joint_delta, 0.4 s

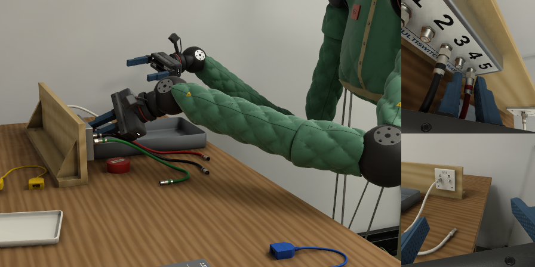R joints 1 16 14 125 57 -49 136, 725 -347 135, 91 41 -7, 41 -87 26, 110. L joints 45 43 -54 106 18 -46 -82, 907 174 80, 86 -28 -42, 12 -69 71, 18. Torso joints 641. Camera 976 1632 452, -21 -94 -25, -98 22 0

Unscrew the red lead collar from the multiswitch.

L642467346492487205278499
